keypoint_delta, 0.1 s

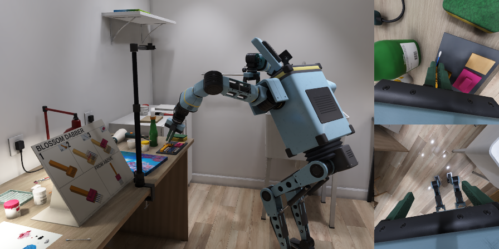R 417 258 2023, 0 100 0, 78 0 62, 110. L -114 516 1790, -41 91 10, 88 42 -20, 6. Base. Camera 556, 0 23 97, 100 1 0

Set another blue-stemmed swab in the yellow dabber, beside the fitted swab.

R500500500 L502489500501502480492498468 B500500500
